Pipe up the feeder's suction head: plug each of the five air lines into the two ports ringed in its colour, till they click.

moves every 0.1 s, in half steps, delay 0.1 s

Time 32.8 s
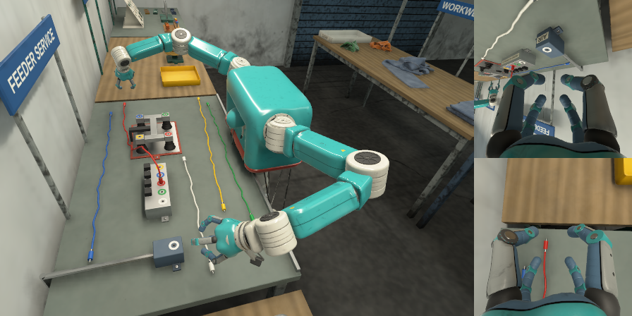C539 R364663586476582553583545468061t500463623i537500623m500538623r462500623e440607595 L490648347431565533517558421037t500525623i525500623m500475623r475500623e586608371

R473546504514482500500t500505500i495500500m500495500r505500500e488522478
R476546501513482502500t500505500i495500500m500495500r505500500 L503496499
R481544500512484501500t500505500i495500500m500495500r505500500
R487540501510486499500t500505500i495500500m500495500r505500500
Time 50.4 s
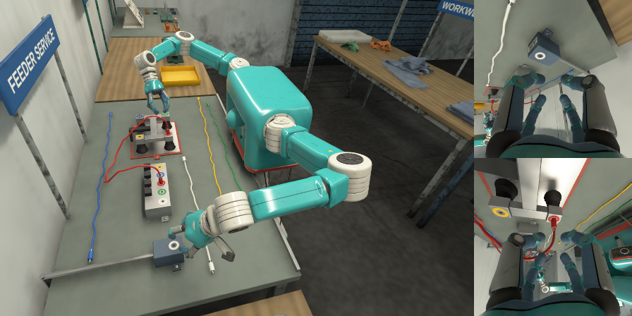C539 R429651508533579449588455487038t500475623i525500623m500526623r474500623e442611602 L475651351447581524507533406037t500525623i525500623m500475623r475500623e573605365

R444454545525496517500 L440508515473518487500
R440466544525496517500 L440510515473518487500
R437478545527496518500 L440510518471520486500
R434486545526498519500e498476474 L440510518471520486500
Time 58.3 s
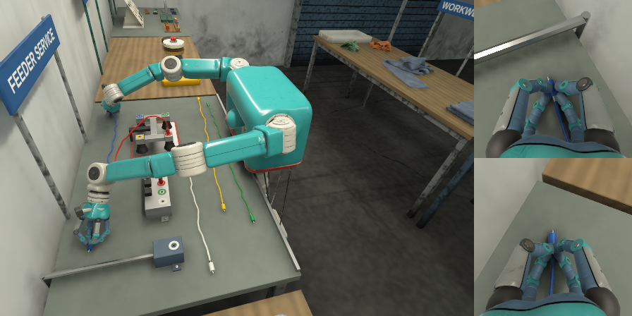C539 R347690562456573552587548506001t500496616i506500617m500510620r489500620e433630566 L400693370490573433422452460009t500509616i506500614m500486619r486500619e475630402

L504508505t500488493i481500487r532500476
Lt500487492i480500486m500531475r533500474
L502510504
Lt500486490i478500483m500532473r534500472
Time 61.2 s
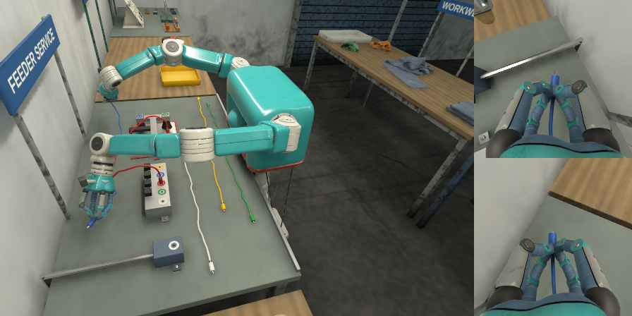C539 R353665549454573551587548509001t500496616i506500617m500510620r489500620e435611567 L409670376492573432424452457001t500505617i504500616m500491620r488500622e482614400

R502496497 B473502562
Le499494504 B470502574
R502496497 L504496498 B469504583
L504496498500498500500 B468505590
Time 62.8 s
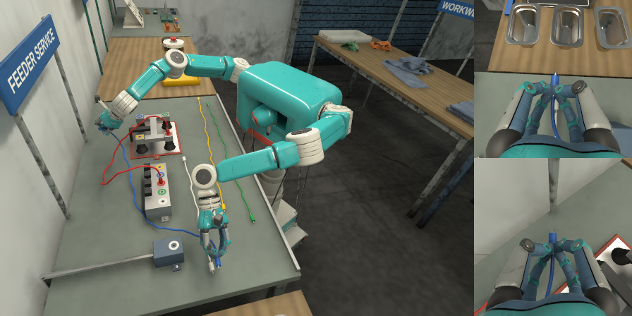C539 R376665484437573527575548545001t500496616i506500617m500510620r489500620e442611533 L499669350521573435449452429001t500505617i505500616m500491620r488500622e556613402

hold
hold
hold
B500500500
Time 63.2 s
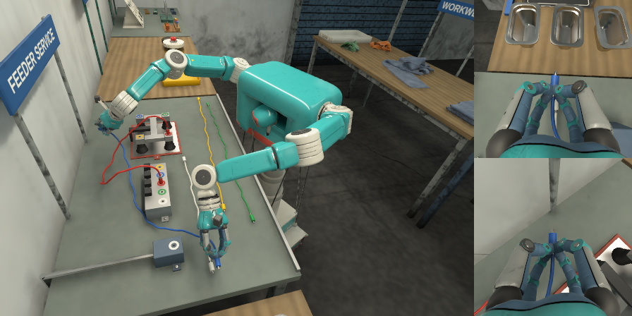C539 R375665484437573527575548545001t500496616i506500617m500510620r489500620e442611533 L499670350521573435449452429001t500505617i505500616m500491620r488500622e556613402

hold
hold
R501494506498502496500 L497496508504498505500
R499496509492502490500 L488496514509494508500
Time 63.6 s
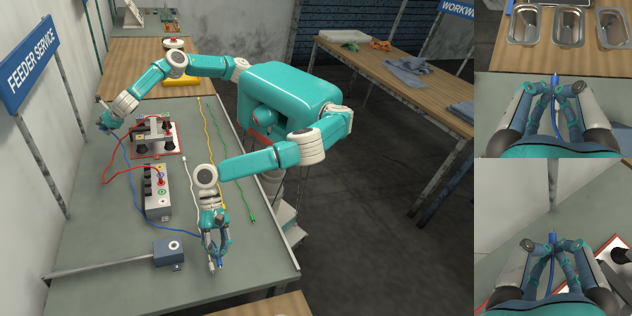C539 R376665484437573527575548545001t500496616i506500617m500510620r489500620e442611533 L499670350521574435449452429001t500505617i505500616m500491620r488500622e556613403

R506488521487504484500 L482488531514490514500
R511480531482506476500 L475482548520486520500
R511476538479508474500 L467480560522484524500
R510478540479508474500 L461480566522484524500
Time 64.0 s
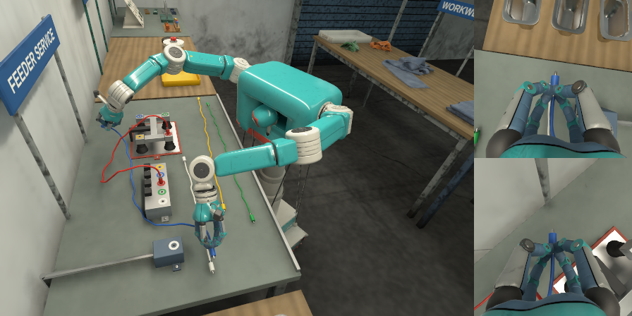C539 R377663489450584521584541537001t500496616i506500617m500510620r489500620e440609539 L494668358516583447462456419001t500505617i505500616m500491620r488500622e555612403

R511478541482508473500 L460480567522484524500
R512478544482508473500 L459480569522484524500
R512478544479508474500 L462480568522484524500
R512478544479508474500 L461482570524484525500
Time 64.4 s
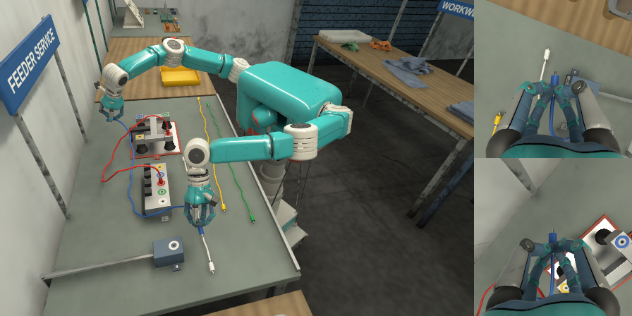C539 R379659497469594510592528526001t500496616i506500617m500510620r489500620e437606551 L484664373505593463480465409001t500505617i505500616m500491620r488500622e553610405

R513478542482506473500 L462482568524484525500
R513478542480506472500 L460484567523484523500
R513480545479508474500 L459486569523484523500
R513482545479508474500 L461486570522484524500
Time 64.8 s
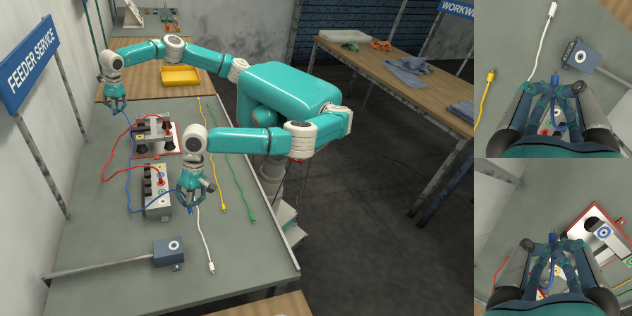C539 R382655505487599498597513519001t500496616i506500617m500510620r489500620e435605563 L476662386493597478495478403001t500505617i505500616m500491620r488500622e552610406

R515484543480508472500 L462486568522484524500
R516484542482508473500 L461488566524484525500
R516486544482506473500 L459492569524484525500
R516488544479508474500 L461492570522484524500
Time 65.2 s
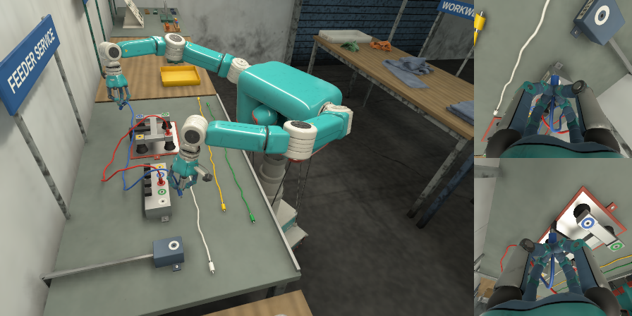C539 R385652514506598483599496512001t500496616i506500617m500510620r489500620e435607573 L466659402477597493510496401001t500505617i505500616m500491621r488500622e551610407

R516490544479508474500 L461492570522484524500
R518494545482506473500 L462494568522484524500
R520498542482506473500 L462500568522484524500
R524504540479508474500 L461504570524484525500
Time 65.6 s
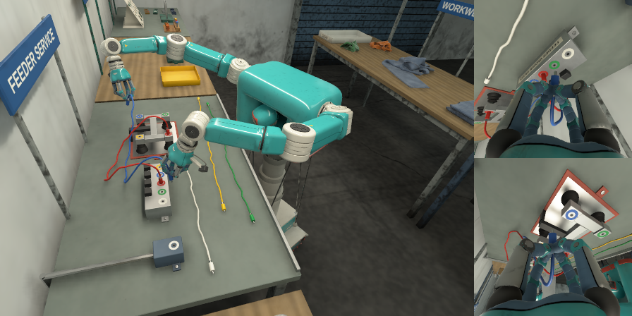C539 R389651524527590466596475509001t500496616i506500617m500510620r489500620e436609582 L456658419457590507523518404001t500505617i505500616m500491621r488500622e551613407

R526516534479508474500 L461510570524484525500
R524526525481508475500 L460516567522484524500
R521530512481508475500 L465528556521484523500
R515532503482506476500 L475542546519486522500m500535465
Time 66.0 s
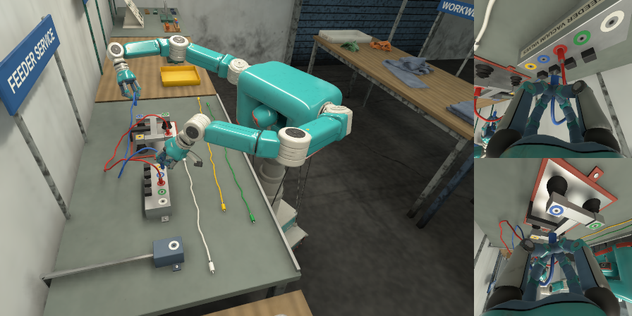C539 R394654530539579453591459508001t500496616i506500617m500510620r489500620e437614591 L447661433442580514529537412001t500505617i505500616m500491621r488500622e549617407

R511526498488504482500 L486538529515490517500
R508516496494502491500 L496526514509494508500
R506506499 L501514506502498504500
hold
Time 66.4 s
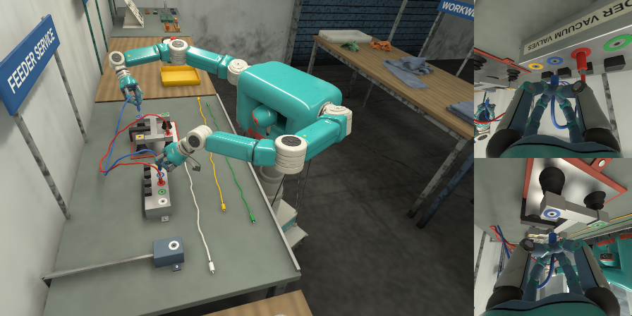C539 R397660530548568444585448509001t500496616i506500617m500510620r489500620e436619592 L443669440432571518531550419001t500505617i505500616m500491621r488500622e548624407

R502498501
R502498501 Li471500473m500535463
hold
hold
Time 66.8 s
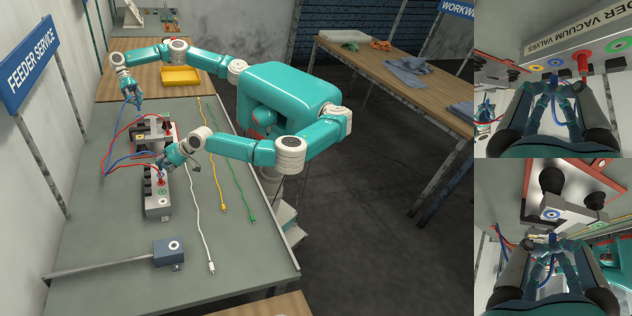C539 R397661530548568445585448509001t500496616i506500617m500510620r489500620e436619592 L443670440432571518530550419000t500504617i505500616m500491621r489500621e548625407

hold
hold
hold
hold
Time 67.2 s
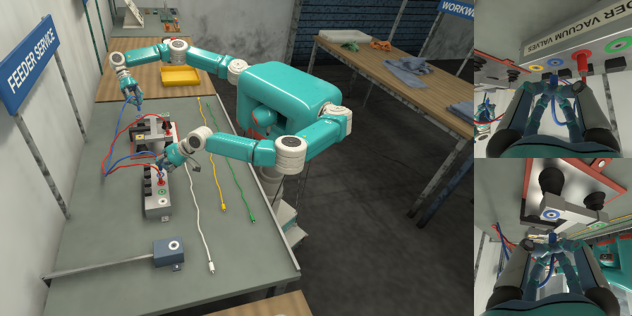C539 R397661530548568445585448509001t500496616i506500617m500510620r489500620e436619593 L443670440432571518530550419000t500504617i505500616m500491621r489500621e548624407

hold
hold
hold
hold
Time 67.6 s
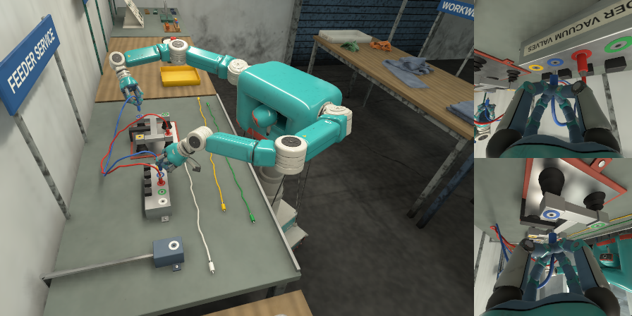C539 R397661530548568445585448509001t500496616i506500617m500510620r489500620e436619593 L443670440432571518530550419000t500504617i505500617m500491621r489500621e548624407

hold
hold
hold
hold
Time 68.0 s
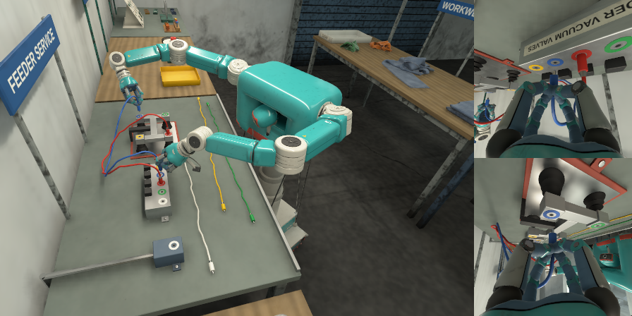C539 R397661530548568445585448509001t500496616i506500617m500510620r489500620e436619593 L443670440432571518530550419000t500504617i505500617m500491621r489500621e548624407

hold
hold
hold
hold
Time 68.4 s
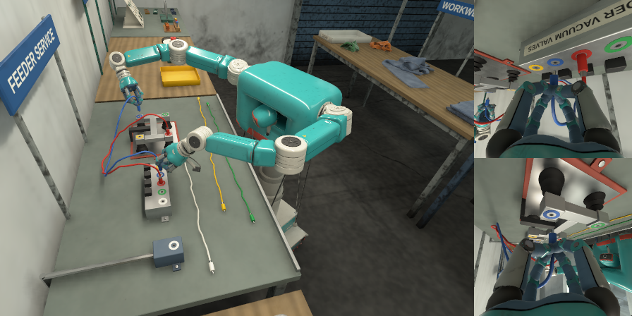C539 R397661530548568445585448509001t500496616i506500617m500510620r489500620e436619593 L443670440432571518530550419000t500504617i505500617m500491621r489500621e548624407

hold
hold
Lt500481485
hold
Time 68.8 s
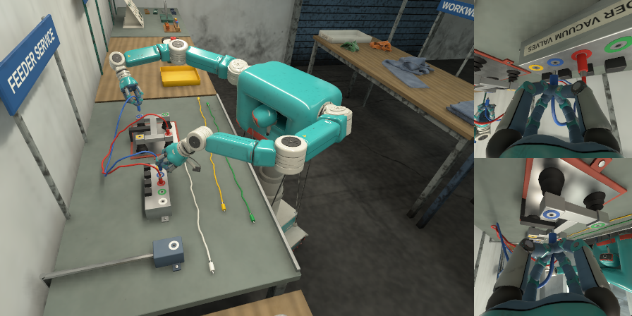C539 R397661530548568445585448509001t500496616i506500617m500510620r489500620e436619593 L443670440432571518530550419000t500504617i505500617m500491621r489500621e548624407

hold
Lt500481484r537500463
Li470500472m500536463
hold
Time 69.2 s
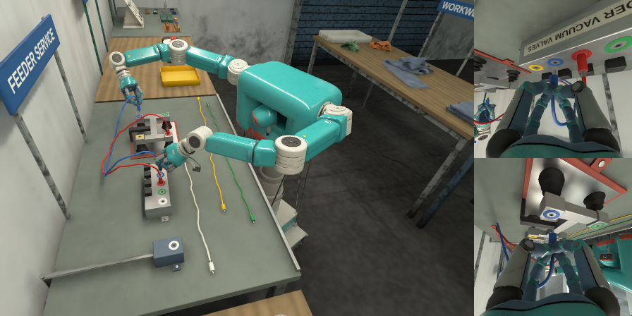C539 R397661530548568445585448509001t500496616i506500617m500510620r489500620e436619593 L443670440432571518530550419000t500504617i505500617m500491621r489500621e548624407

hold
hold
hold
hold
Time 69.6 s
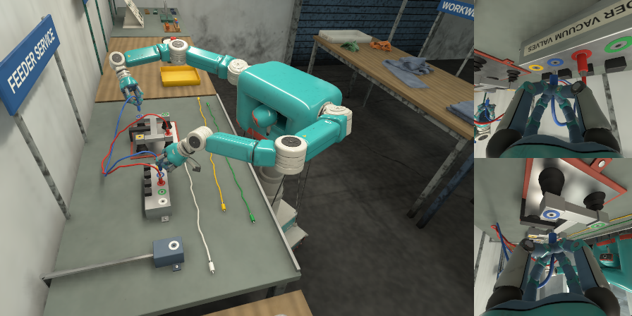C539 R397661530548568445585448509001t500496616i506500617m500510620r489500620e436619593 L443670440432571518530550419000t500504617i505500617m500491621r489500621e548624407

R499500502 L501500498502500504500e505498496
R498506503 L501504498504500508500
R498514503 L502508497507500512500
R498518503 L502512497510500514500
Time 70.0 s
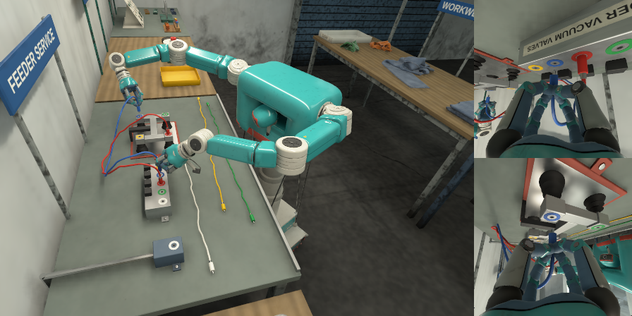C539 R396662530548568445585448509001t500496616i506500617m500510620r489500620e436619592 L443671439429568519529553420000t500504617i505500617m500491621r489500621e549625406

R498516503 L502510497508500513500
R499510502 L501506498506500509500
L502500501504500505500
hold
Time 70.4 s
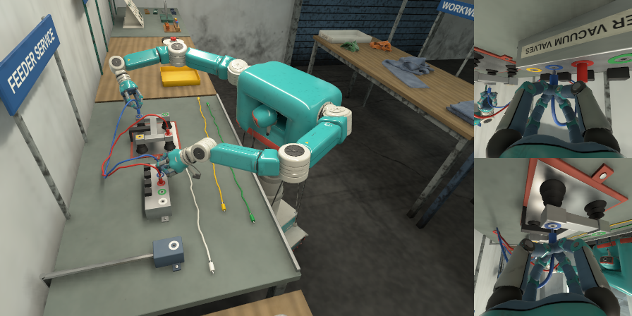C539 R395666530548568445585448509001t500496616i506500617m500510620r489500620e436621591 L443673439424561523524560423000t500504617i505500617m500491621r489500621e552630404

hold
hold
hold
hold
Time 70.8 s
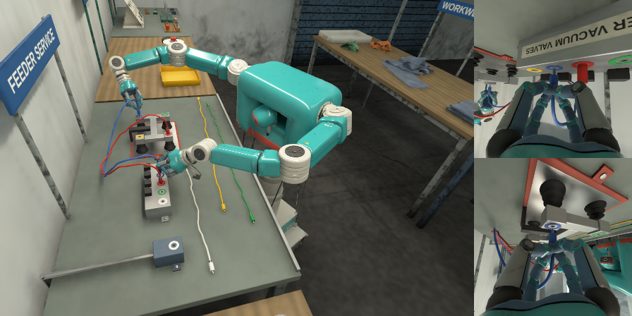C539 R396666530548568445585448509001t500496616i506500617m500510620r489500620e436621591 L443673439424560523524560424000t500504617i505500617m500491621r489500621e552630404

hold
hold
hold
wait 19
R502498501
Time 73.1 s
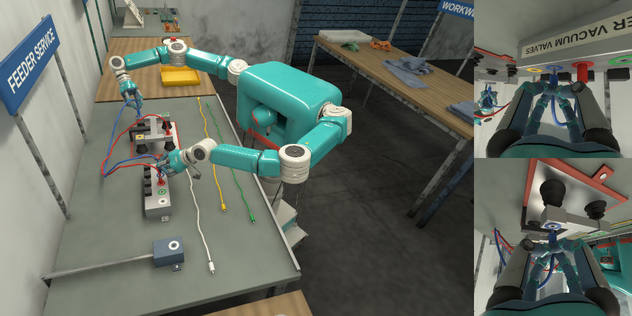C539 R396666530548568445585448509001t500496616i506500617m500510620r489500620e436621591 L443673439424560523524560424000t500504617i505500617m500491621r489500621e552630404

hold
R502504501 L499502502
R502508501 L499508502
R502512501 L502512501
R502514501m500465466 L502514501
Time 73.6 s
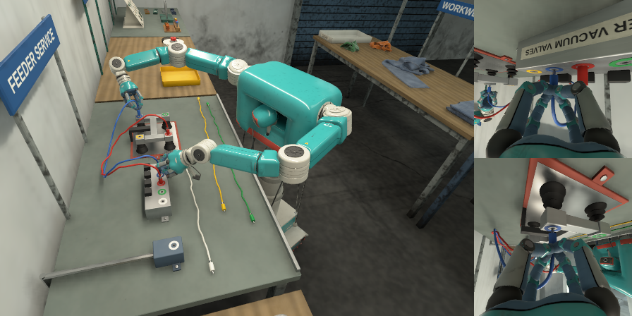C539 R396667530548568445585448509001t500496616i506500616m500510620r489500620e436622591 L443674439424560523524560424000t500504617i505500617m500491622r489500621e552631404

R502518501 L502518501m500536462
R500522500500500500500 L501524503
R499526502 L499526502
R499528502 L499530502
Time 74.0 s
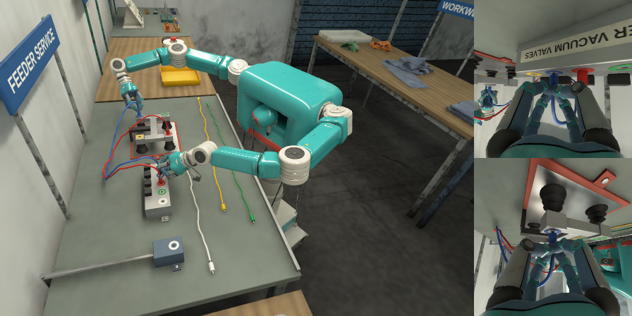C539 R396668530547568443585449510001t500496616i506500616m500510620r489500620e436623591 L443675439423559523523560424000t500504617i505500617m500490622r489500621e552632404

R499522502
R500524500 L499524502
hold
R500520500 L499522502
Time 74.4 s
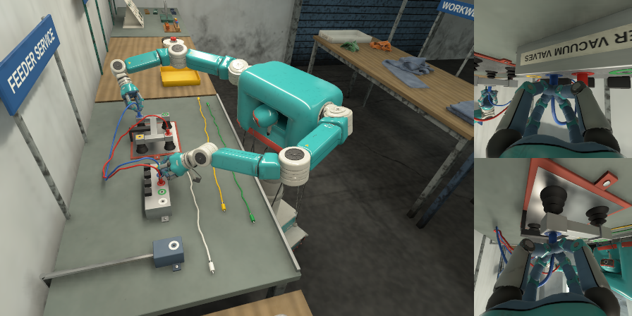C539 R396669530547567443585449510001t500496616i506500616m500510620r489500620e436624591 L443676439422558523523560424000t500504617i505500617m500490622r489500621e552633404

R500514500 L499514502
R502506501 L499508502
L499506502
L499506502499500497500
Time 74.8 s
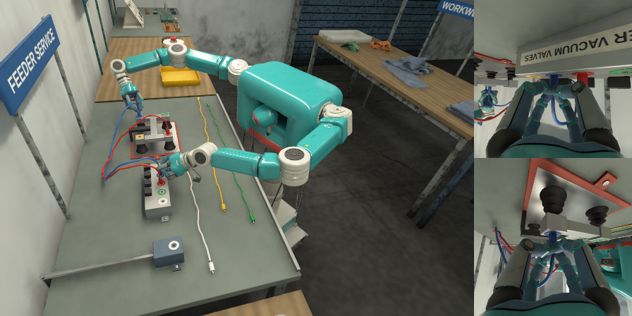C539 R396669530547568443585448510001t500496616i506500616m500510620r489500620e436623591 L443676439423559523523560424000t500504617i505500617m500490622r489500621e552633404

hold
hold
R502500501 L499500502
R502496501 L499496502
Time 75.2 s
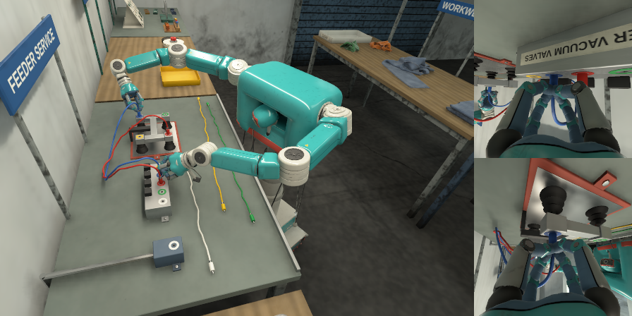C539 R396669530547568444585449510001t500496616i506500616m500510620r489500620e436623591 L443676439423559523523560423000t500504617i505500617m500490622r489500621e552633404

R502494501 L499494502
hold
Rr536500465
hold
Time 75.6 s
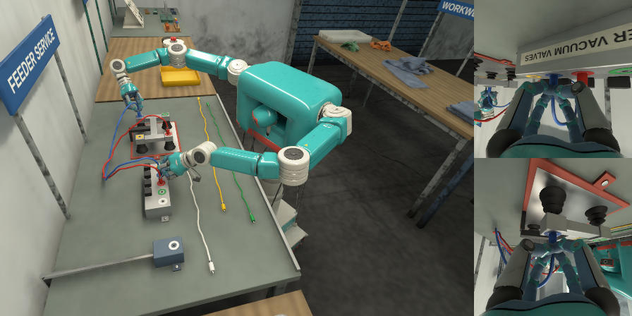C539 R396669530547568444585448509001t500496617i506500617m500510620r489500620e436623592 L443676439424560523524560423000t500504617i505500617m500490622r489500621e552632404

hold
R501498503t500515488i473500477m500468470r533500470 L499498502t500484487i473500476m500533467r535500468
R501500503t500503498i488500493m500482487r519500487 L501500503t500496497i488500492m500519485r520500486
R502502501t500487505i509500504m500504500r497500500 Lt500512504i509500504m500496499r498500499
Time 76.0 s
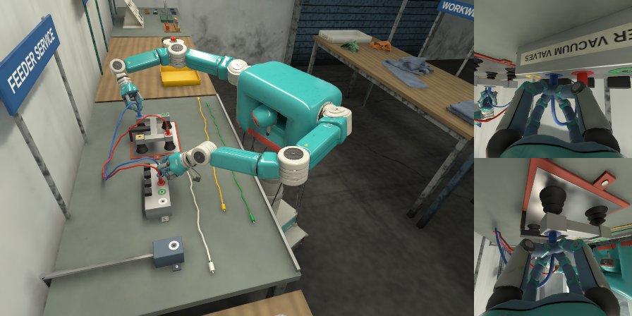C539 R396669530547568444585448509000t500496617i506500617m500510621r489500621e436623592 L443676439424560523524560423000t500504617i505500617m500490622r489500621e552632404

R502500501t500484506i514500506m500510502r491500502 L502498501t500514506i514500506m500491502r492500502
R499488504t500482505i519500506m500516503r484500503 L506488499t500518505i519500506m500483502r484500502
R499472509m500517502r484500502 L511474498m500482502r483500502
R501454513502500501500m500508501r491500501e507476507 L523458494498502499500i509500501m500489501r490500501
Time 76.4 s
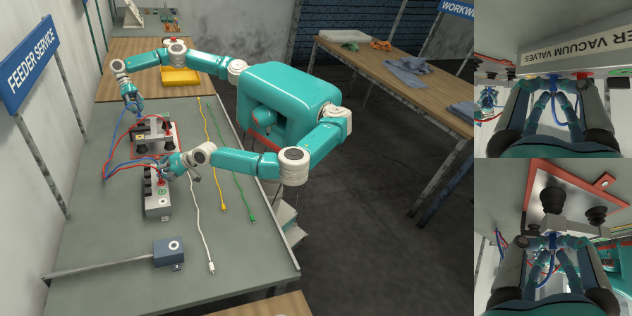C539 R395668531547568444585448509024t500481622i517500622m500518622r482500622e436623592 L443676439424560523524560423022t500518623i516500622m500483622r482500622e552632403

R508440513505502503500m500502500r498500500e511464517 L534446489496502495500m500497500r498500500
R523432508513504506500e517454528 L537438484491506489500m500502500
R535430502519504510500r502500500 L539432480482512483500m500502500
R545434489524506514500m500499500 L539434473477514477500
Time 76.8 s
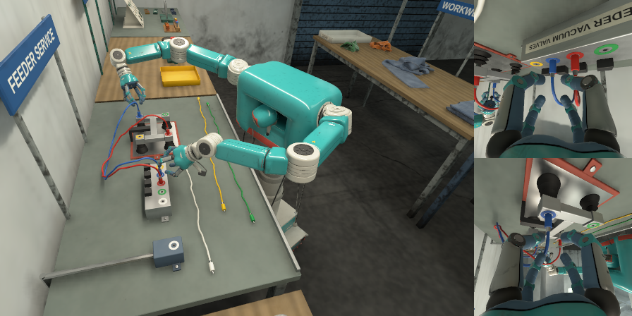C539 R397657533545572447587450506038t500475623i525500623m500526623r474500623e438615595 L449665436427564523525556421038t500525623i525500623m500473623r474500623e557624400

R553444478527506513500 L540440464476514475500
R555456467529506514500 L540450454476516475500
R558466457528506516500 L540462447476516475500
R558478449526506515500 L539472442476516475500
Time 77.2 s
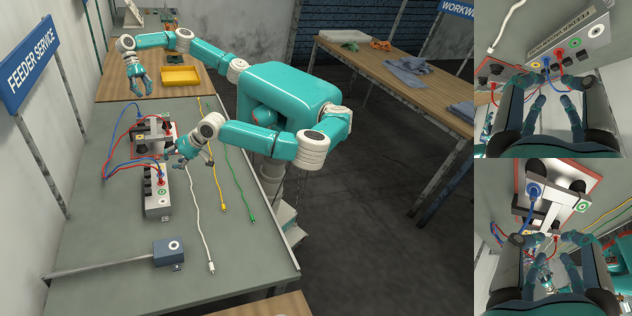C539 R408645529534586461592460493037t500475623i525500623m500526623r475500623e442607600 L458653428442580517523536410037t500525623i525500623m500474623r474500623e559613400

R556488444527506513500 L539480437476516475500
R553496442527508513500 L536490435476514475500
R552504439529508514500e487480443 L535496432475514476500
R551510440529506514500e488476435 L534502434475516476500
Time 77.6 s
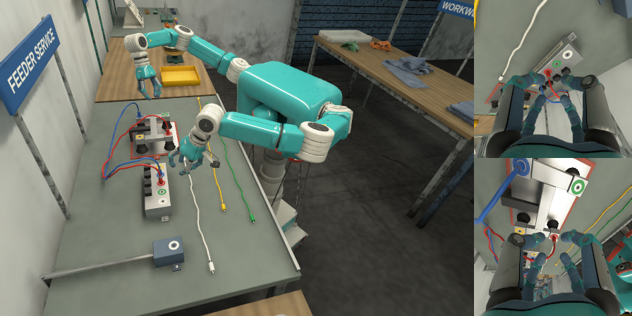C539 R420643517522595479595474481037t500475623i525500623m500525623r475500623e441602593 L467649413460591508517515403037t500525623i525500623m500475623r474500623e560607401

R552514439528506516500 L534506431474516473500
R550518442526506515500 L533510433474514473500
R550522442527506513500 L531512434475514476500
R549526441527506513500 L533514433475516476500
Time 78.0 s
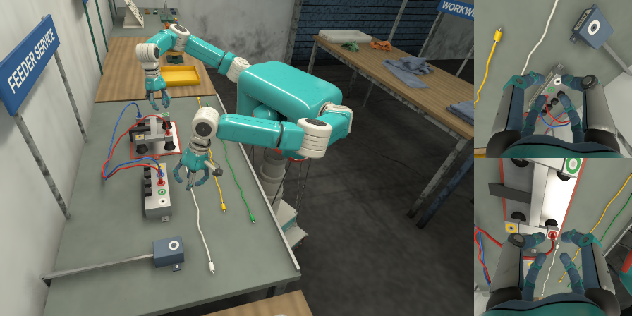C539 R431647504509600499596491473037t500475623i525500623m500525623r475500623e438598577 L475651398479597493505494400037t500525623i525500623m500475623r474500623e559605403

R549528441528506516500 L534516434475516476500
R548532445528508516500 L532520437476514475500
R547534447526506515500 L530522436474514473500
R544538448527506513500 L529528438473516475500
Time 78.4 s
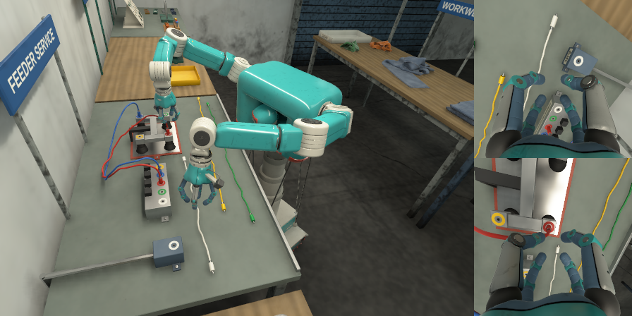C539 R441654492498598520594508468037t500475623i525500623m500525623r475500623e439597554 L482656383495597477491477403037t500525623i525500623m500475623r474500623e557606404

R541542448526506515500 L530532441475516476500
R541548453528506516500 L530536443475514476500
R538552458528506516500e547528399 L528542447475514476500
R535558461527506513500e558528402 L525550452476516475500
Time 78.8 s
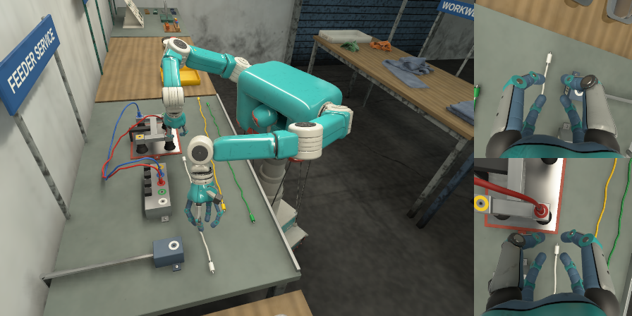C539 R450663481489591541591526467037t500475623i525500623m500525623r475500623e446601531 L489663369509591459474462411037t500525623i525500623m500475623r474500623e555609404

R530560465527506513500e566530407 L521556457476516475500
R522562474524506514500e565538416 L515560469477514477500
R515558484522506514500e551552438 L509558482479512481500
R509544494513502509500 L504542493484508487500
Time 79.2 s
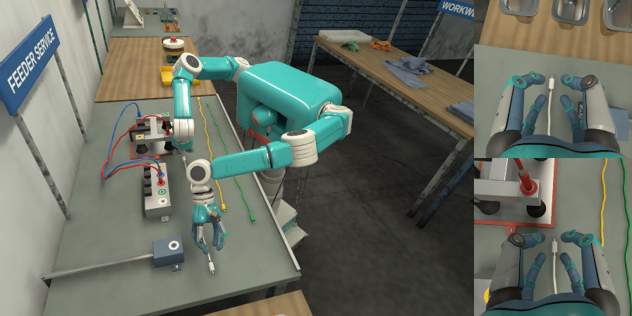C539 R456677474482578559585543470037t500475623i525500623m500525623r475500623e460608511 L494676359519579442456454423037t500525623i525500623m500475623r474500623e553616404

R504526498507500504500 L503524499493504493500
R502510501 L502510501
hold
hold
